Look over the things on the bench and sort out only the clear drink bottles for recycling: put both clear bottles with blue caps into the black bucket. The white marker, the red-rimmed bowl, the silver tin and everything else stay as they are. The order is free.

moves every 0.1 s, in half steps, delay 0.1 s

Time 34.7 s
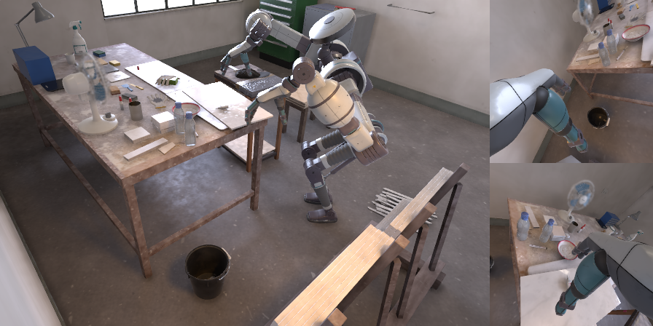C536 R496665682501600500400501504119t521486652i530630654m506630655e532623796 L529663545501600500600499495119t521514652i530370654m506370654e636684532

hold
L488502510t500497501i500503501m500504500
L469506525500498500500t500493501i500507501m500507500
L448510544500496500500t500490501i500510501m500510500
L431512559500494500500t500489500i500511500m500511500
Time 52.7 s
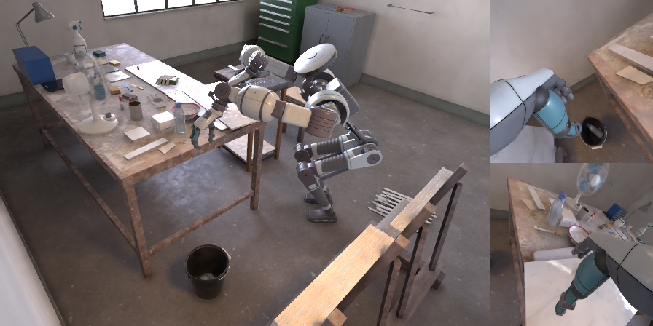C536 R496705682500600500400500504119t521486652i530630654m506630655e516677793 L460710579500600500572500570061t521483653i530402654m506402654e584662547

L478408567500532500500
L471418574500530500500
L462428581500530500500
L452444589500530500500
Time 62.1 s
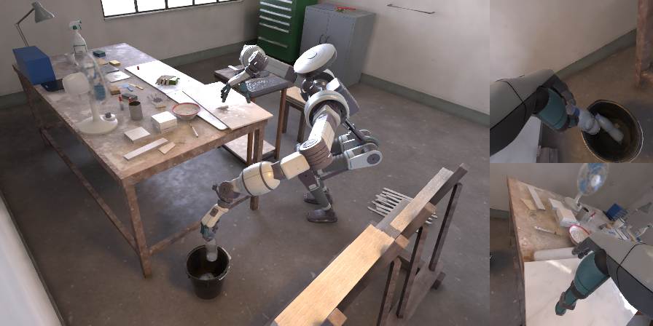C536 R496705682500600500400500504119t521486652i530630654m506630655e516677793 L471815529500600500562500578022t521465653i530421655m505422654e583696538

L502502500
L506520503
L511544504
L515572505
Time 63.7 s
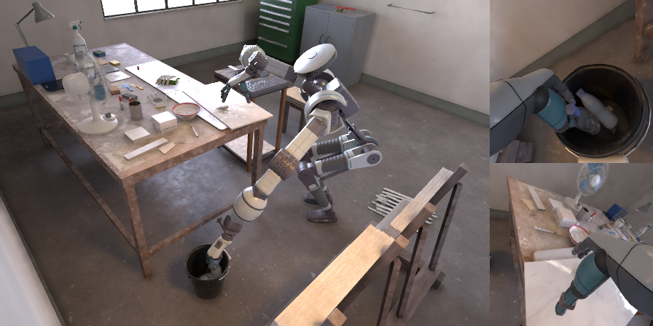C536 R496705682500600500400500504119t521486652i530630654m506630655e516677793 L476877530501600501562499578022t521465653i530421655m505422654e553723554

L500548500
L500532500
L502522500
L500512500t501489498m501505498
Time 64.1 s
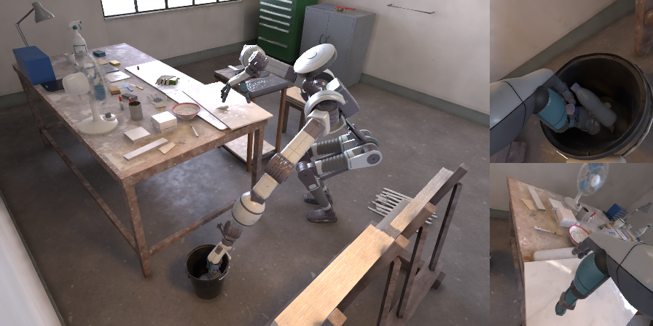C536 R496705682500600500400500504119t521486652i530630654m506630655e516677793 L476886530500600500562500578022t521464653i530421655m505422654e549732558

hold
hold
hold
hold
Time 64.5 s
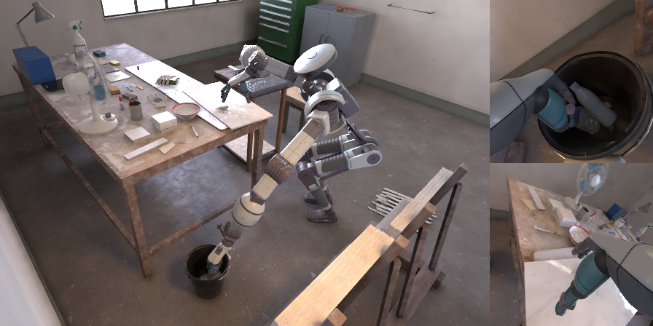C536 R496705682500600500400500504119t521486652i530630654m506630655e516677793 L476887530500600500562500578023t521465653i530422655m506423654e549734559

hold
L500498498
hold
hold
L500500500
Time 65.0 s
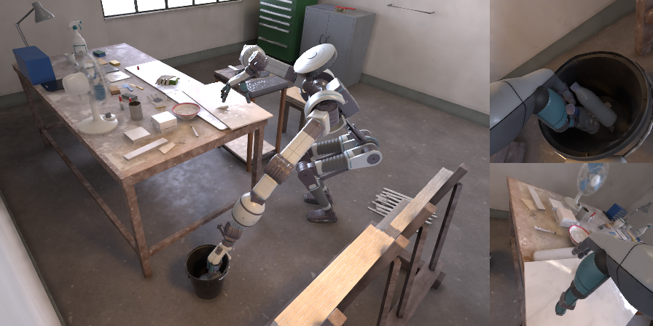C536 R496705682500600500400500504119t521486652i530630654m506630655e516677793 L476887530500600500562500578023t521465653i530422655m506423654e549734559

hold
Lt501491498i500506498m500503499
Lt500497499i500502499m500501499
L502498502t500501500i500499500m500499500
L502496502
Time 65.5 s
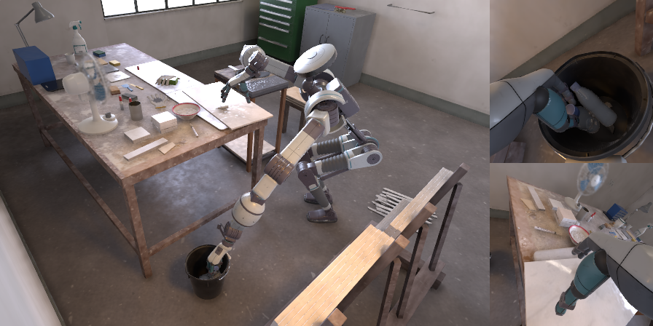C536 R496705682500600500400500504119t521486652i530630654m506630655e516677793 L476887530500600500562500578024t521466653i530421654m506422654e549734559

L502496502i500499500m500499500
L502496502t500501500i500499500m500499500
L504496503t500503500i500497500m500497500
L502488502t500506500i500493500m500492500
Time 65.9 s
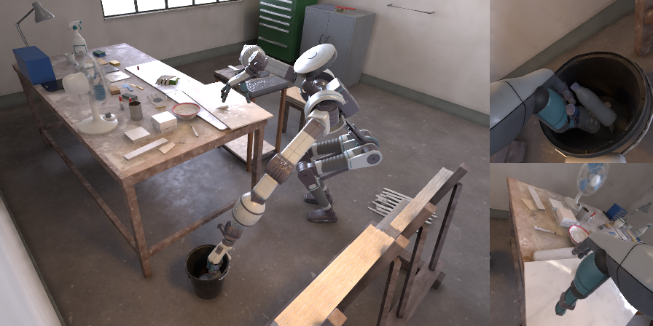C536 R496705682500600500400500504119t521486652i530630654m506630655e516677793 L477886531500600500562500578027t521467654i530420655m506421654e550733558

L500478500t500508500i500491500m500490500
L500460500t501509500i500489500m500489500
L502442500t501510500i500489500m500489500
L500418498t501510500i500489500m500489500
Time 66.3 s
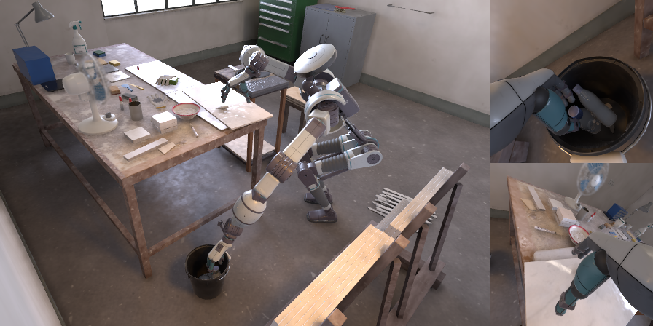C536 R496705682500600500400500504119t521486652i530630654m506630655e516677793 L477881531500600500562500578047t521476654i530409655m506409654e551729556

L500402498t500511500i500489500m500489500e536422466
L500394498t500507500
L500394498
L502396498
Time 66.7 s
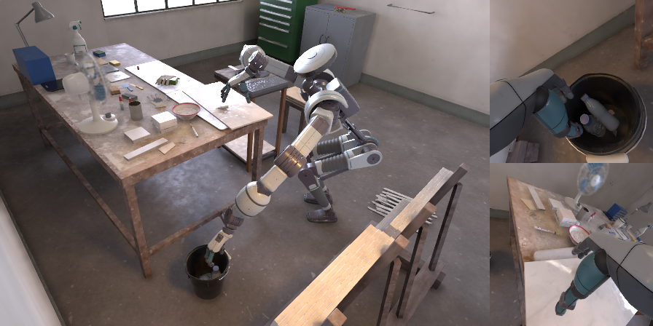C536 R496705682500600500400500504119t521486652i530630654m506630655e516677793 L477861531500600500562501578070t521487654i530397655m506397654e559715549

L502396498
L500394498
L500396498
L500412500
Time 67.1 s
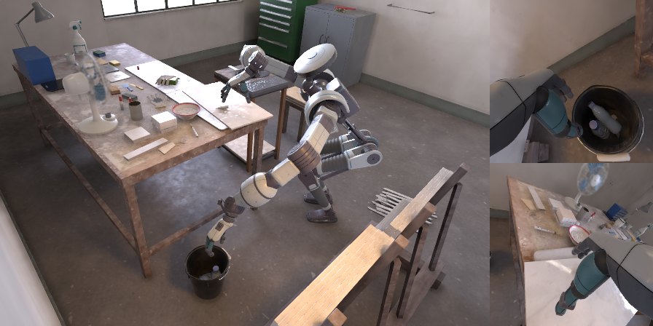C536 R496705682500600500400500504119t521486652i530630654m506630655e516677793 L477842531500600500562500578071t521487654i530396655m506397654e572704542

L502436498
L500464498
hold
hold
